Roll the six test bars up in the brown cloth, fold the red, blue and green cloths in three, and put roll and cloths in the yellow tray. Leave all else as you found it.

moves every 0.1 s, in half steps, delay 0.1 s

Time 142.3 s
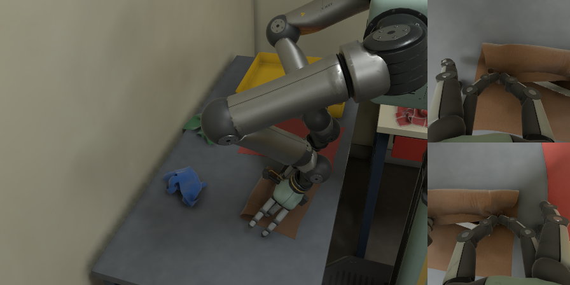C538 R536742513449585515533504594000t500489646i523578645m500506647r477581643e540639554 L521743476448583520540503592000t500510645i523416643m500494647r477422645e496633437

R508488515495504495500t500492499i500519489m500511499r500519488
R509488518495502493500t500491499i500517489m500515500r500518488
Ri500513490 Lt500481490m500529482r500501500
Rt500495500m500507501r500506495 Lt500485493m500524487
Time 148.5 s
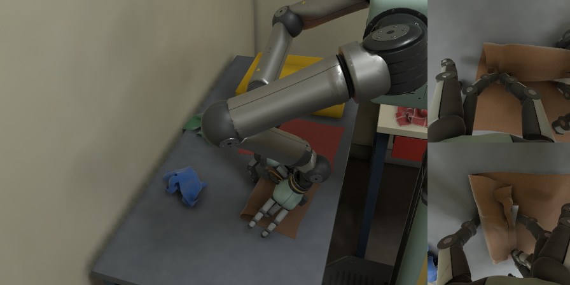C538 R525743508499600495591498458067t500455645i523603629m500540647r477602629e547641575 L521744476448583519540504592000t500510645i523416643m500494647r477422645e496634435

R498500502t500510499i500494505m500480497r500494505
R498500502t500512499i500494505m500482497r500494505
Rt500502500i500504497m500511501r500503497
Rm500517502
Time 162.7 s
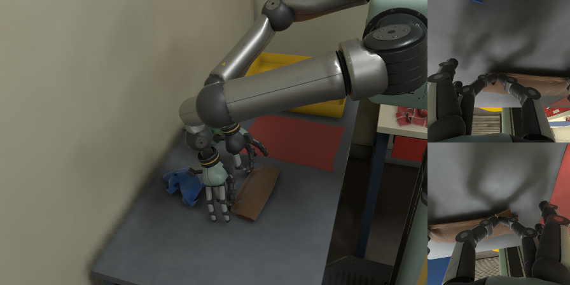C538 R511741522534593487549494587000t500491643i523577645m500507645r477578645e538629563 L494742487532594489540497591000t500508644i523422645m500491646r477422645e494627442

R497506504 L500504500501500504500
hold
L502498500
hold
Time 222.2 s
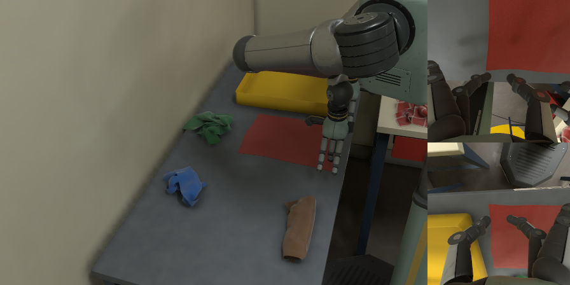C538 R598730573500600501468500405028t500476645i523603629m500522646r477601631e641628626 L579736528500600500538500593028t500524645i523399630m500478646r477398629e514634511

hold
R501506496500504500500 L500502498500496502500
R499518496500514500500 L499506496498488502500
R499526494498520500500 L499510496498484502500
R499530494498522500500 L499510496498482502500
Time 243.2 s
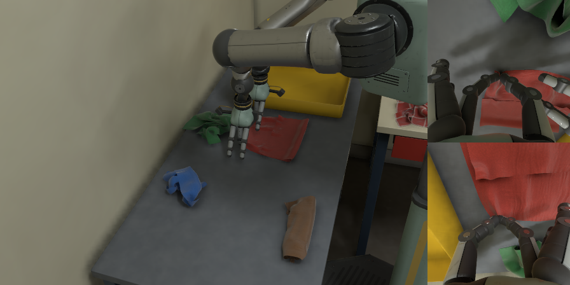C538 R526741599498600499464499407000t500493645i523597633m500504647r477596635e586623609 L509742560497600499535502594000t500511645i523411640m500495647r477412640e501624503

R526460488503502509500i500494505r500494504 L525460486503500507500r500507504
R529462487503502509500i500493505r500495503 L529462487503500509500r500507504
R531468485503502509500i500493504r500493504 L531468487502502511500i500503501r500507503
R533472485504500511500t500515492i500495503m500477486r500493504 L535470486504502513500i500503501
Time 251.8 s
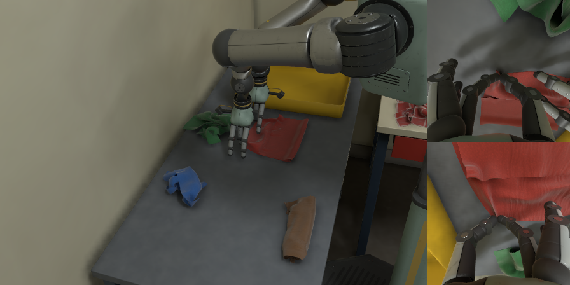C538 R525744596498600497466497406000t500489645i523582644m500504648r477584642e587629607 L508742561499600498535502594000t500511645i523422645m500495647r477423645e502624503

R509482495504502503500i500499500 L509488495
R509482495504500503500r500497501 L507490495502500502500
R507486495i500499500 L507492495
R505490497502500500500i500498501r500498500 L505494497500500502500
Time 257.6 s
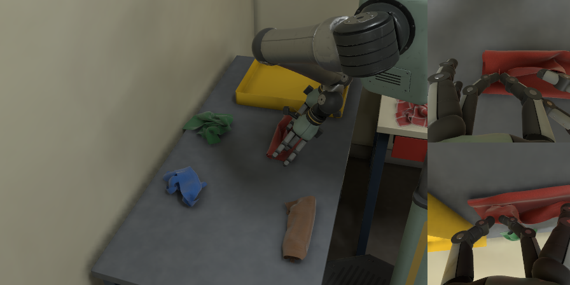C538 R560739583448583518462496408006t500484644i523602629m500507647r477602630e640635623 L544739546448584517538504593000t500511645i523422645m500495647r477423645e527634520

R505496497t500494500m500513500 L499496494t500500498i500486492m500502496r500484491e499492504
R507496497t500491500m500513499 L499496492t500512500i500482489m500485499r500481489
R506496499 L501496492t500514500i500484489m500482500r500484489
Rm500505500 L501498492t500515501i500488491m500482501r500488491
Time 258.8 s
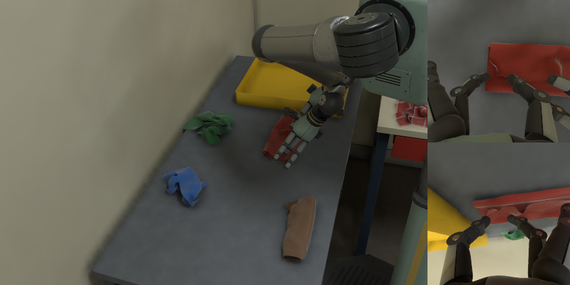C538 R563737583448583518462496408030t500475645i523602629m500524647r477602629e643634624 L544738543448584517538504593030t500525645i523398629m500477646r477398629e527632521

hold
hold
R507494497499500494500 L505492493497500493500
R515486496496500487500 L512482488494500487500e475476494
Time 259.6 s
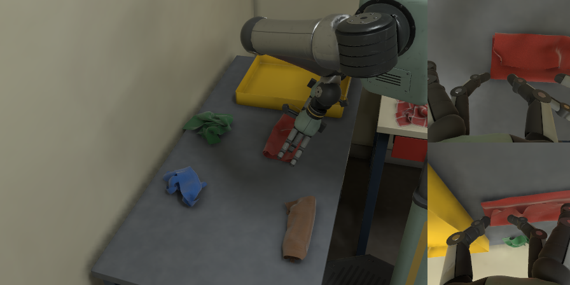C538 R568731584467594510462496408030t500475645i523602629m500524647r477602629e641627626 L549731539468594509538504592030t500525645i523398629m500477646r477398629e516621518

R480462509487500467500 L488462502489500470500e429452451
R476462508489500468500 L483466503489500470500
R479468507493500472500 L486470502492500474500
R484476501493502479500 L492478501495500483500
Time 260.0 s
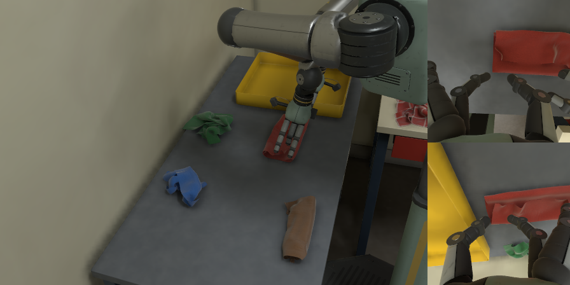C538 R564724586487599503461498408030t500475645i523602629m500523647r477602629e626621627 L546724540487599503539503592030t500525645i523398629m500477646r477398629e503613508

R492486499 L498488500497500491500
hold
hold
hold
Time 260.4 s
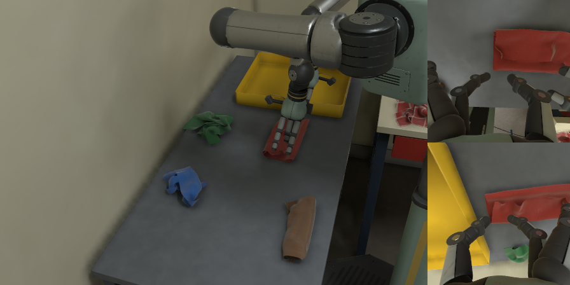C538 R563723586490599502460498408030t500475645i523602629m500523647r477602629e623620626 L546723540489599502539503592030t500525645i523398629m500477646r477398629e501612506

hold
hold
hold
L499500496
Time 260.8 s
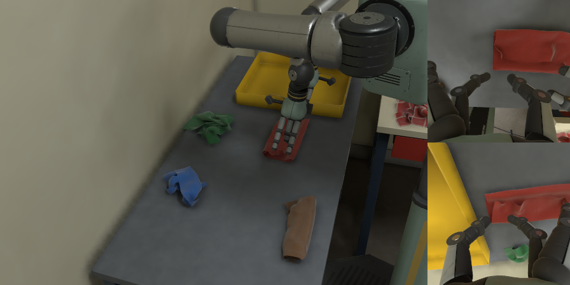C538 R563723586490599502460498408030t500475645i523602629m500523647r477602629e622620626 L545724540489599502539503592030t500525645i523398629m500477646r477398629e501612506

R500498498
hold
L500498498
hold
B501504504
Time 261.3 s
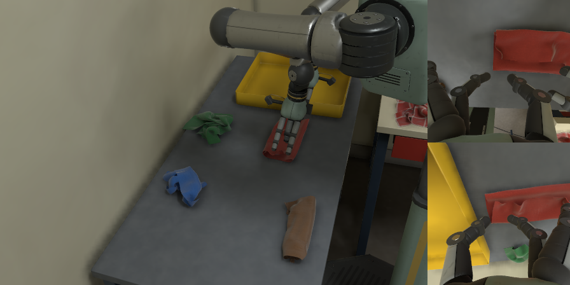C538 R563723586490599502460498408030t500475645i523602629m500523647r477602629e622620626 L545724540489599502539503592030t500525645i523398629m500477646r477398629e501612505

B503514517
B505527535
B507540550
B508549560
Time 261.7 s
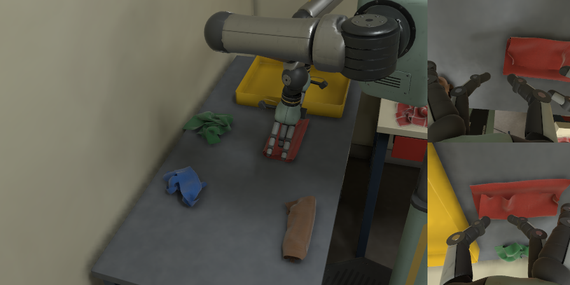C538 R547723574489599501469497405030t500475645i523602629m500523647r477602629e601620619 L534724527488599500531503595030t500525645i523398629m500477646r477398629e492612487

B508552563
B508549560
R511498504500500500500 B507541552
B504528537
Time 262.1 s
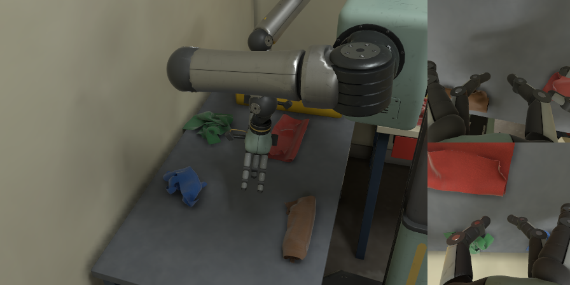C538 R516723543490600500486499401030t500475645i523602629m500523647r477602629e563620599 L511724494490599499513502599030t500525645i523398629m500477646r477398629e478612450

B502515520
hold
hold
hold
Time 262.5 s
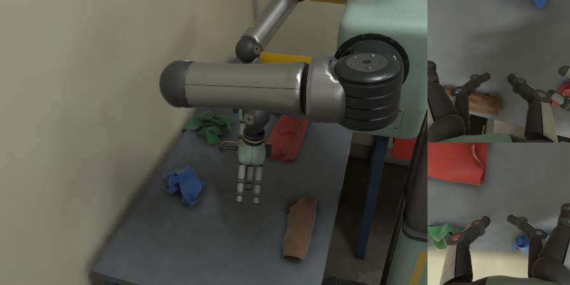C538 R512723539490599499490498401030t500475645i523602629m500523647r477602629e557620595 L509724490489599498510503599030t500525645i523398629m500477646r477398629e477612443

hold
hold
hold
hold
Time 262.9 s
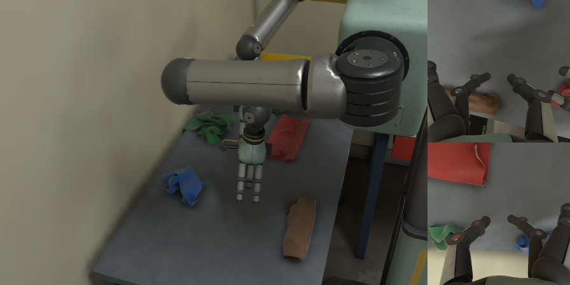C538 R512723538490599499490498401030t500475645i523602629m500523647r477602629e556620594 L509724489489599498510503599030t500525645i523398629m500477646r477398629e477612443

hold
R502498500t500499500 L500498500t500501500m500499500
R494496497500492500500t500496500m500504500 L492498497500494500500t500504500m500495500
R485496495502484500500t500495500 L481496493502486498500t500505500
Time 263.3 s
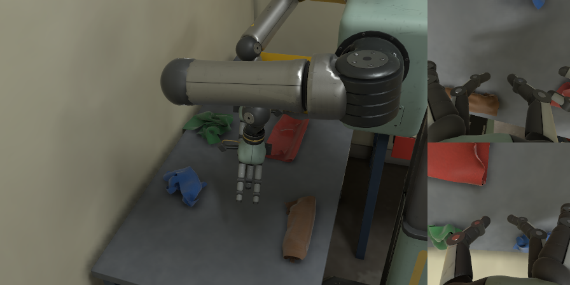C538 R511723539490599499494498400033t500474645i523602629m500525647r477602629e556620594 L508723489489599498507503600034t500526645i523398629m500475646r477398629e477612442

R475494494502476498500m500504500 L467494488502478498500
R468492495502468498500 L458492487502472498500m500498500
R466490496502464498500 L455490488502470498500
R468492497502466498500 L455490490502470498500
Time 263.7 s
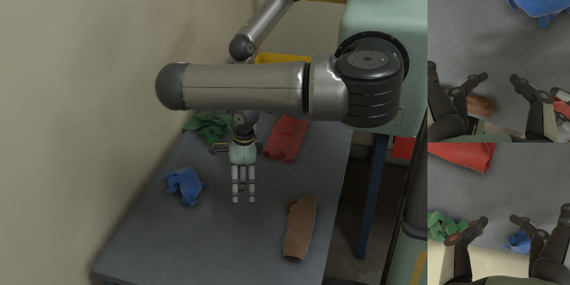C538 R505722538491600498514500401039t500471645i523602629m500528647r477602629e552618592 L500722487491600498489501599039t500529645i523398629m500472646r477398629e474611436

R468490495502466498500 L457492489503470496500
R466490494502464498500 L457492489503470496500
R466492494502466498500 L455490488502470498500
R466492496502466498500 L455490488502470498500
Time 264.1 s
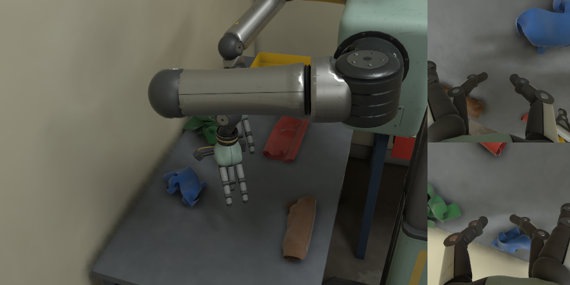C538 R497720537494600498542500409040t500471645i523602629m500528647r477602629e546616589 L488720485494600497464500593040t500530645i523398629m500472646r477398629e472610428

R468490497502466498500 L455492488502470498500
R468492497502466498500e468482476 L457492489502470498500
R468492497502464498500e469484477 L455492488502470498500
R466490496502464498500e470488475 L455492488502470498500
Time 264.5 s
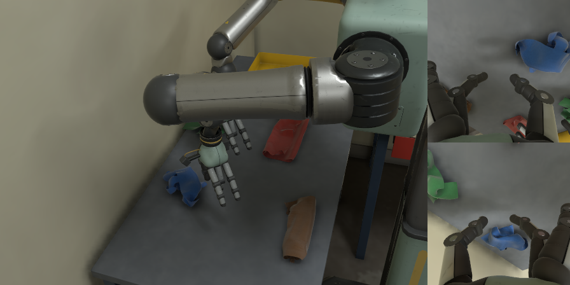C538 R490719537496600497562501421040t500471645i523602629m500528647r477602629e540613584 L480719483496600498447500585040t500530645i523398629m500472646r477398629e471610422

R468492497502466498500 L455490488502470498500
R466492496502466498500 L457490489502470498500
R468492495502466498500 L457492489502470498500
R468490495504466499500 L457492489503470496500
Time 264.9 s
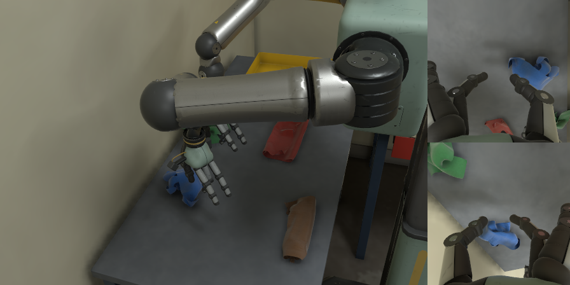C538 R483718536498600498580500440040t500471645i523602629m500528647r477602629e534611579 L470718481498600498429499570040t500530645i523398629m500472646r477398629e470610418

R468490497504466499500 L455492488502470498500
R468490497502466498500 L457490489502470498500
R476494498500472500500 L467492490502476498500
R482494497500480500500 L477494494500484498500
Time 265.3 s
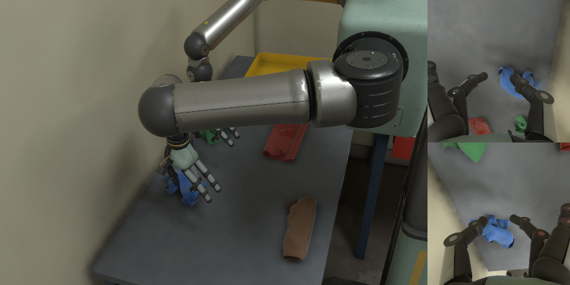C538 R475716536500600499593500463040t500470645i523602629m500528647r477602629e530609574 L460716479500600500415500552040t500530645i523398629m500472646r477398629e470610414

R492496499502490500500 L490496498500492500500
L498496500
hold
hold
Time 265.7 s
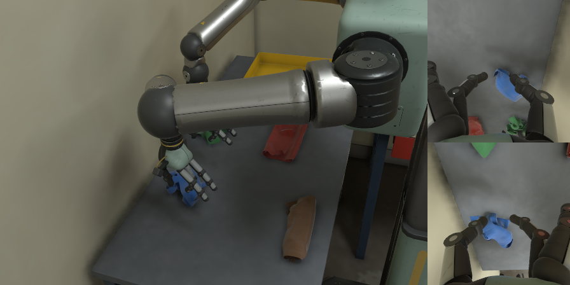C538 R475716536500600500594500465040t500470645i523602629m500528647r477602629e528608573 L459716479500600500414500550040t500530645i523398629m500472646r477398629e470610414

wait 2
R504498501 L502498502
hold
L504498501
hold
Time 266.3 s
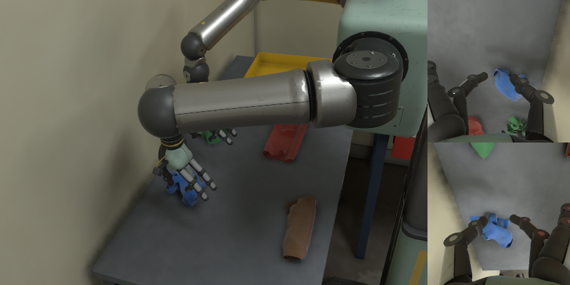C538 R475716536500600500594500465040t500470645i523602629m500528647r477602629e529608573 L459716479500600500414500551040t500530645i523398629m500472646r477398629e470610415

hold
L510502504500504500500t500499500m500502500
L521504508502508502500t500496500m500505500
L532508514503512505500
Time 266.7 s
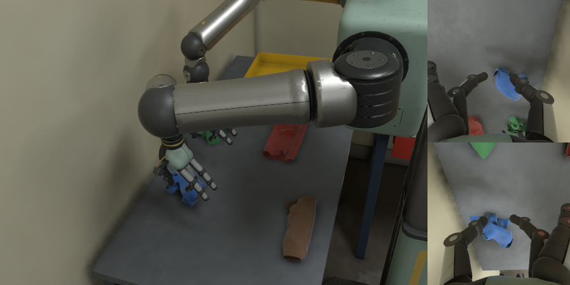C538 R475716536500600500594500465040t500470645i523602629m500528647r477602629e529608573 L460716480500600500415500552039t500529645i523398629m500473646r477398629e470610415

L540510517503514505500t500498500m500501500
L543512520503516505500t500495499i500501502m500508498r500501501
L543512520503516505500t500499500i500499500m500501500r500499500e502502514
L543512520503518505500t500498500i500500501m500504499
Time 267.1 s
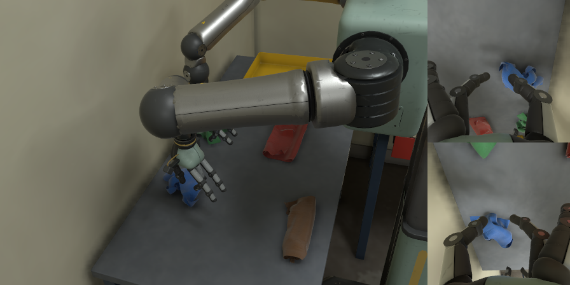C538 R475716536500600500594500465040t500470645i523602629m500528647r477602629e529608573 L469719484496600503422495562028t500525644i523397629m500480646r477398629e471612417

L541512519503518505500m500497501
L544514518504516503500
L542514517504516503500
L534522516503512505500i500499499
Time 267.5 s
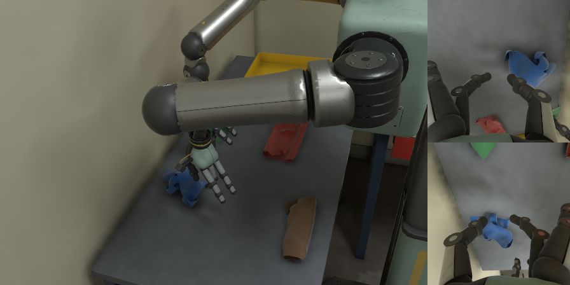C538 R475716536500600500594500465040t500470645i523602629m500528647r477602629e529608573 L477722488494600506429492570029t500524644i523398630m500478646r477399630e471614421

L524530512504508503500
L515538509
L507544507500502500500
L503546505
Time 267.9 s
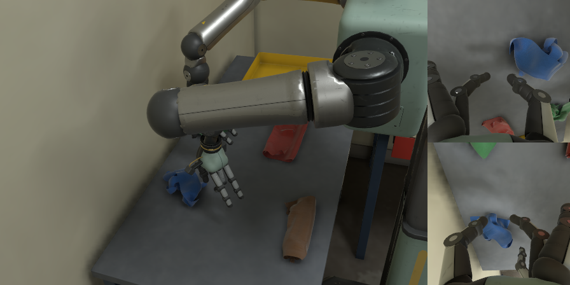C538 R475716536500600500594500465040t500470645i523602629m500528647r477602629e529608573 L481730491493599507434490574030t500524644i523397629m500477647r477399630e473619424

L503546505
L503544505
L499542504
L486530500
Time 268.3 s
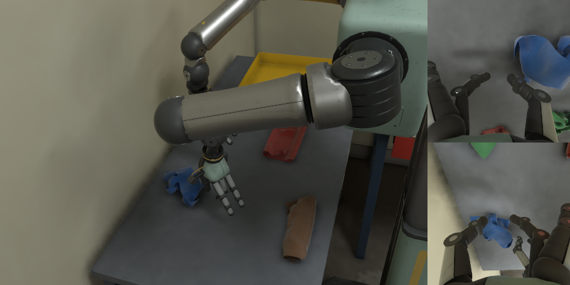C538 R475716536500600500594500465040t500470645i523602629m500528647r477602629e529608573 L482739492493600507434490574030t500524644i523397629m500477647r477399630e475626427

L470516497
L462506485
L464502476
L471500477
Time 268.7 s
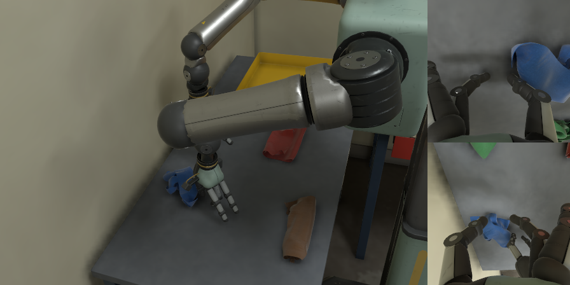C538 R475716536500600500594500465040t500470645i523602629m500528647r477602629e529608573 L475743491493600507434490574030t500524644i523397629m500477647r477399630e475626425

L481498481
L491498490
hold
hold
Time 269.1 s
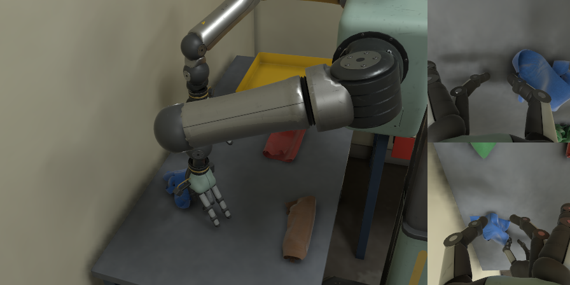C538 R475716536500600500594500465040t500470645i523602629m500528647r477602629e529608573 L471743488493599507434490574030t500524644i523397629m500477647r477399630e474626423

hold
hold
L503490496500498500500
L503482494500496500500
L503474492498492498500
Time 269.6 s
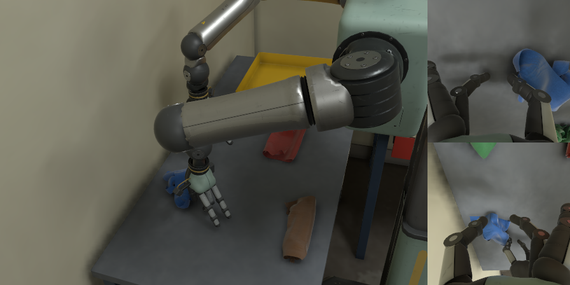C538 R475716536500600500594500465040t500470645i523602629m500528647r477602629e529608573 L471742487493599507433490574030t500524644i523397629m500477647r477399630e474625422

L501468492497490495500
L489472494497488495500
L478482496496486497500
L470490499496484497500
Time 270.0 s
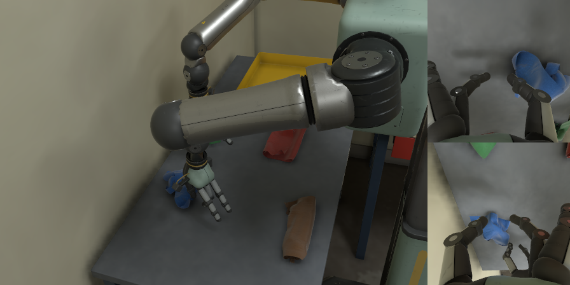C538 R475716536500600500594500465040t500470645i523602629m500528647r477602629e529608573 L469737486496600504426494567030t500524644i523397629m500477647r477399630e473622421

L467496501496486497500
L476508500496490497500
L486520500498494498500
L494530501500496500500
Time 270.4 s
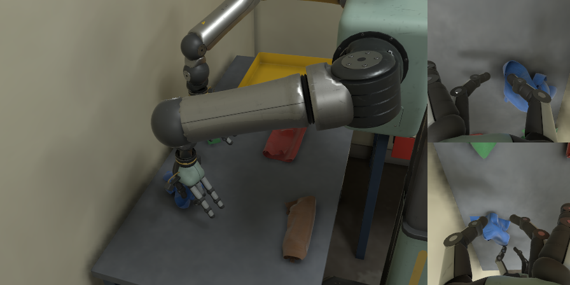C538 R475716536500600500594500465040t500470645i523602629m500528647r477602629e529608573 L464738486497600502421497561030t500524644i523397629m500477647r477399630e474624424

L500532500
L502526498e506510515
L502518498e506510515
L502508500e505508509
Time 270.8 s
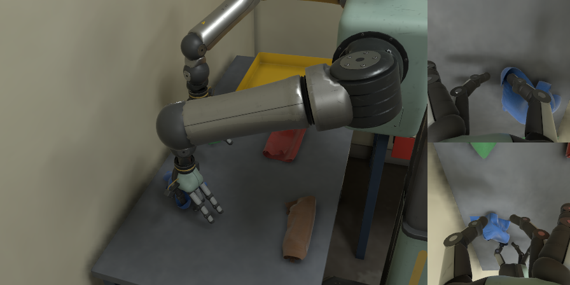C538 R475716536500600500594500465040t500470645i523602629m500528647r477602629e529608573 L463744486497600502420497560030t500524644i523397629m500477647r477399630e475627426

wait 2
Lt500500501
hold
Lm500502500
L500498500t500496500m500505500
L498498502t500495500
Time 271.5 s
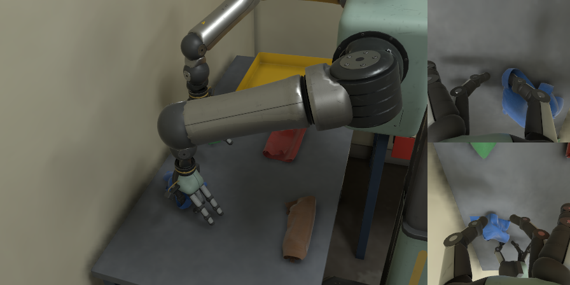C538 R475716536500600500594500465040t500470645i523602629m500528647r477602629e529608573 L463745486497600502420496560029t500524645i523397629m500478647r477399630e475627426

L498498502t500494500m500505500
L498498502t500495500m500505500
Lt500495500m500505500
L500498502t500495500m500505500
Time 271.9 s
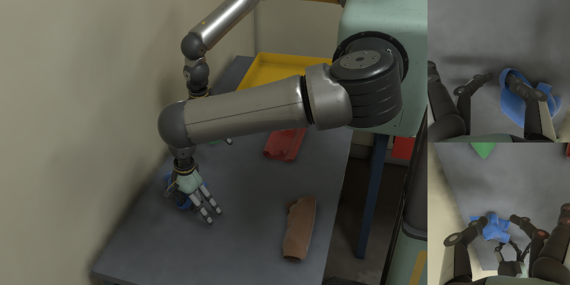C538 R475716536500600500594500465040t500470645i523602629m500528647r477602629e529608573 L462745487497600502420496560016t500518645i523397629m500484647r477399630e475627427

L498498502t500495500m500505500
L498498502t500495500m500505500
L498498502t500495500m500505500
L498498502t500495500m500505500
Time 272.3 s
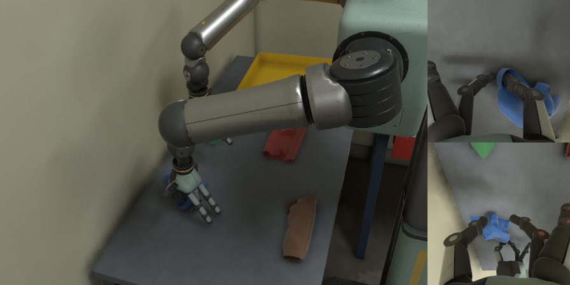C538 R475716536500600500594500465040t500470645i523602629m500528647r477602629e529608573 L461745488497600502420496560006t500513645i523397629m500489647r477399630e475627428

L498498502t500495500m500505500
Lt500495500m500505500
L500498502t500494500m500506500
L498500502t500493499m500508499
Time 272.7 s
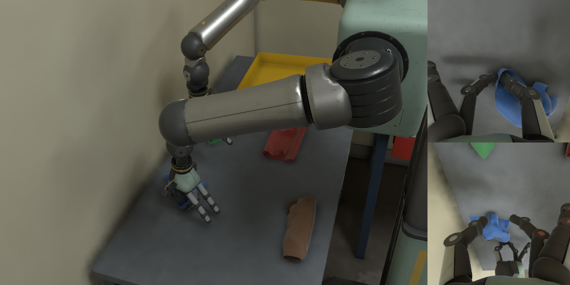C538 R475716536500600500594500465040t500470645i523602629m500528647r477602629e529608573 L461744488497600502420496560000t500510646i523397629m500491648r477399630e476627429

Lt500495498m500508497r500499499
Lt500487494i500505504m500521490r500501501
Lt500480489i500506505m500531482r500504503
Lt500478488i500506505m500534480r500507506
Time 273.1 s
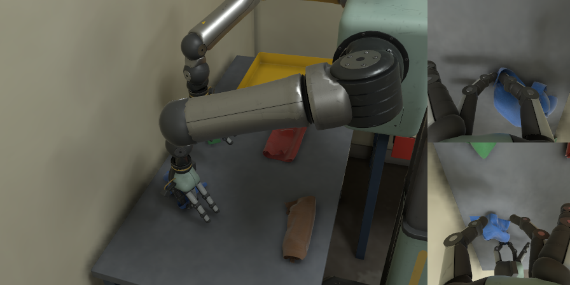C538 R475716536500600500594500465040t500470645i523602629m500528647r477602629e529608573 L460744489497600502420496560000t500509646i523401632m500492649r477400632e476627429

Lt500478488i500506505r500507505
L502498498i500506505r500506505
L503488496i500507505r500507505
L505474493500498500500i500507504m500533480r500507504
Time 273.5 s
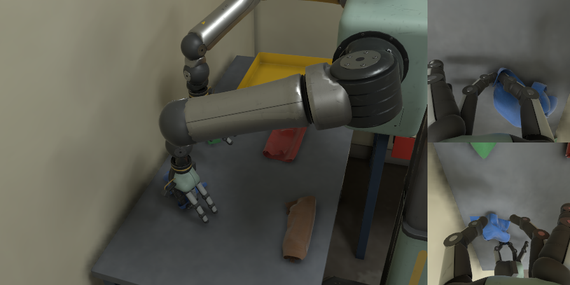C538 R475716536500600500594500465040t500470645i523602629m500528647r477602629e529608573 L460744489497600502420496560000t500508646i523406636m500492648r477407637e475626428

L508456489500496500500i500507504r500505503
L511442486500494500500i500507504r500504502
L511434486503494496500i500507504r500505503
L513434482505492493500i500507504
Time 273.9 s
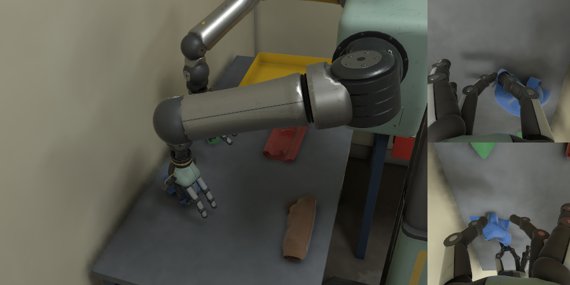C538 R475716536500600500594500465040t500470645i523602629m500528647r477602629e529608573 L462733486498600503418497557000t500508646i523416642m500492648r477414642e473620422

L513432482510492491500r500504502
L515434482510492491500i500504502
L515436482510490490500
L515436484510490490500r500502501
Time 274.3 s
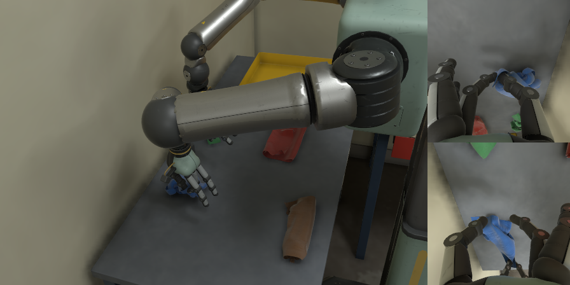C538 R475716536500600500594500465040t500470645i523602629m500528647r477602629e529608573 L464720483503600509415498552000t500508646i523421645m500492648r477419644e470613410

L512446488510492491500r500503501
L510460491507494493500i500501500
L507478493e500488486
L505490497r500501500e500492498
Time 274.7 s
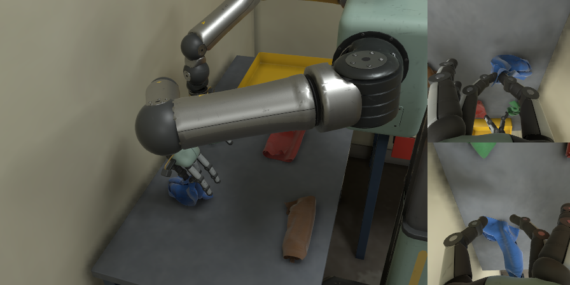C538 R475716536500600500594500465040t500470645i523602629m500528647r477602629e529608573 L466710481508599515412500547000t500508646i523422645m500492648r477421645e470610402

Le499496506
hold
hold
hold
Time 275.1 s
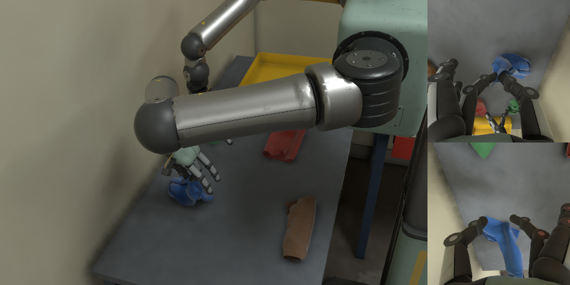C538 R475716536500600500594500465040t500470645i523602629m500528647r477602629e529608573 L466710481508599515412500547000t500508646i523422645m500492648r477422645e470609402

hold
hold
hold
R508498501494500501500t500497500m500503500 L502486498502498498500
R513494504487500504500t500493500m500507500 L505470497507496497500
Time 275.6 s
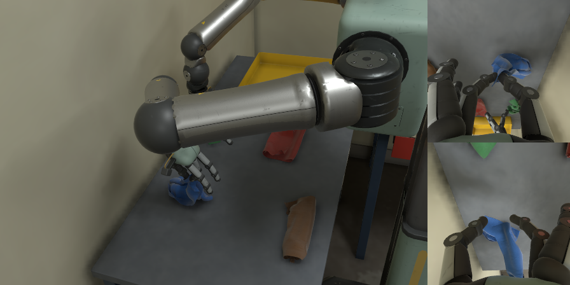C538 R476716536499600497594499465042t500469645i523602629m500529647r477602629e529608574 L466708480509598516411500546000t500508646i523422645m500492648r477422645e470609402

R523490506481500507500t500490500m500510500 L507452495511494496500
R529488507476500510500t500488500m500511500 L511440494513494494500
R531486507474500512500t500490500m500510500 L510432491513492494500
R529486507472498511500t500493500 L510432491514492492500
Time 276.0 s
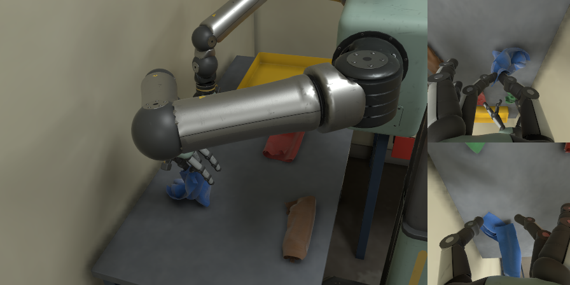C538 R481713537492598480594500465065t500458645i523602629m500541647r477602629e541609586 L468695479511596526409499541000t500508646i523422645m500492648r477422645e472605392

R527488507472498509500 L507434493514492492500
R527490507472500509500 L507436493515492494500
R526488500472500509500 L508434491515492494500
R525486494472500509500 L510434491514494492500
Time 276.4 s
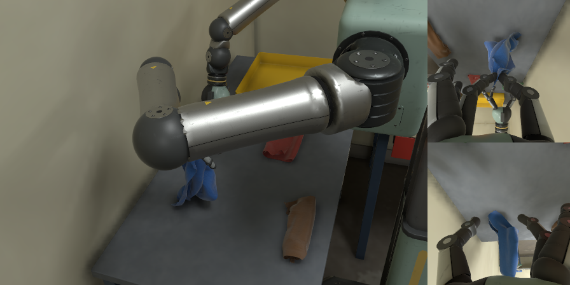C538 R485711538486592462594500465069t500456645i523602629m500543647r477602629e556612596 L469683478513592536407499536000t500508646i523422645m500492648r477422645e475602381

R521484485472500509500 L512434490513496494500e516476464
R520486479472500511500 L514436490513498494500
R518486477472500511500 L516436491513500494500
R518486475474500510500 L518438489511500496500
